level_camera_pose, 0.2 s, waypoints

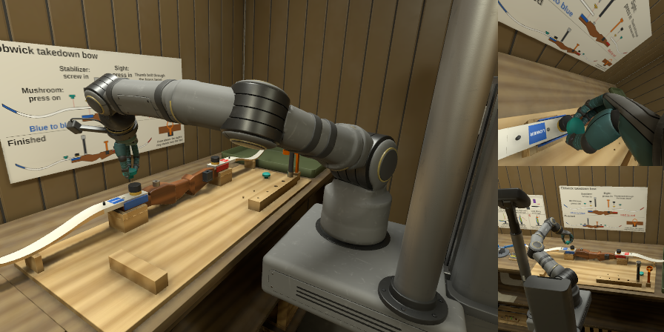R -288 225 665, 0 100 0, -8 0 100, 24, tips 13 21 104, 21 57 105, 4 57 105. Base. Camera 388, 1 29 96, 100 -3 0
R428556416500600500492500600024t500500500i500500500m500500500 B500500500

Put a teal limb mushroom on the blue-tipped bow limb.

R418559407500600500490500599009t503526490i498486496m500488495
